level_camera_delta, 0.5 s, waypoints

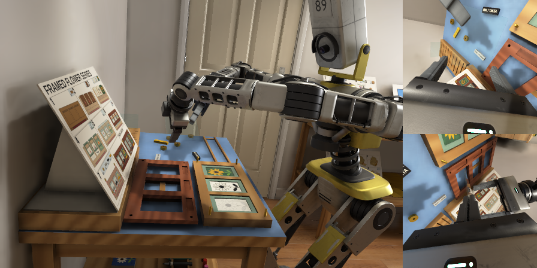R -6 245 983, -36 58 -73, 22 -71 -67, 2. L -73 254 921, -22 71 67, 22 70 -67, 95. Base. Camera 403, 3 28 96, 99 -10 0

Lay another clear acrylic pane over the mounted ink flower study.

R500500500500500500498 L498508507500500500485 B500500500
